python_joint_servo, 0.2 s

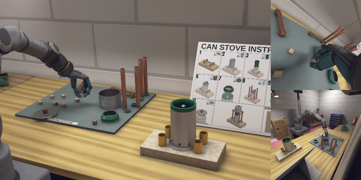R joints -33 47 -22 74 -22 43 71, 623 106 70, 0 0 -100, 79 -61 0, 9, tips 12 29 105, 17 49 106, 3 51 105. Torso joints 525. Base. Camera -420 -670 573, 83 43 -36, 44 -90 -5
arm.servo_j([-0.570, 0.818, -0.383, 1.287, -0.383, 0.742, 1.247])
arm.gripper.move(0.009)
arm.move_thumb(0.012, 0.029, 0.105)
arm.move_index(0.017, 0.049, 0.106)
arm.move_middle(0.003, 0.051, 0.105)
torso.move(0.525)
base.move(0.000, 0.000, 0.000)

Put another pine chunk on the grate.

arm.servo_j([-0.553, 0.715, -0.406, 1.399, -0.398, 0.705, 1.215])
arm.gripper.move(0.000)
arm.move_thumb(0.014, 0.041, 0.101)
arm.move_index(0.017, 0.041, 0.103)
arm.move_middle(0.003, 0.048, 0.103)
